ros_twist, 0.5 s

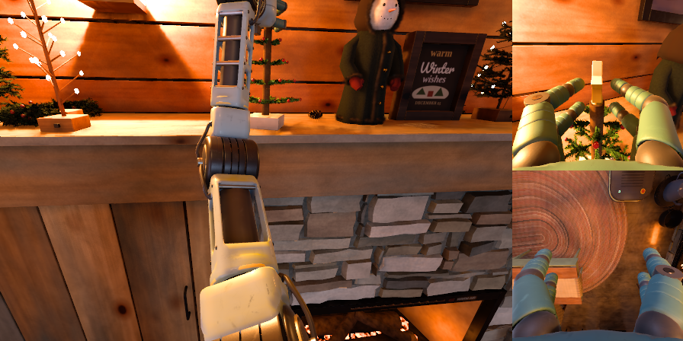R 369 -331 507, 0 -1 -100, 0 100 -1, 112, tips 19 -66 131, 19 66 131, -19 66 131, -19 -66 131. L 109 812 1035, 35 94 1, 94 -35 0, 32, tips 18 24 131, 19 -24 130, -19 -26 131, -19 25 131. Base. Head 86 20. Camera 32 119 880, 7 93 -35, 100 -7 2

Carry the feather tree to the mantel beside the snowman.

right_twist: {linear: {x: 0.000, y: 0.000, z: 0.000}, angular: {x: 0.00, y: 0.00, z: 0.00}}
right_gripper: {position: 0.112}
right_thumb: {thumb_x: 0.000, thumb_y: 0.000, thumb_z: 0.000}
right_index: {index_x: 0.000, index_y: 0.000, index_z: 0.000}
right_middle: {middle_x: 0.000, middle_y: 0.000, middle_z: 0.000}
right_ring: {ring_x: 0.000, ring_y: 0.000, ring_z: 0.000}
left_twist: {linear: {x: -0.032, y: -0.085, z: -0.008}, angular: {x: 0.00, y: 0.00, z: 0.00}}
left_gripper: {position: 0.070}
left_thumb: {thumb_x: 0.000, thumb_y: 0.036, thumb_z: 0.000}
left_index: {index_x: 0.000, index_y: -0.036, index_z: 0.002}
left_middle: {middle_x: 0.000, middle_y: -0.037, middle_z: 0.000}
left_ring: {ring_x: 0.000, ring_y: 0.036, ring_z: 0.000}
cmd_vel: {linear: {x: 0.000, y: 0.000}, angular: {z: 0.000}}
head: {pan: 0.00, tilt: 0.00}
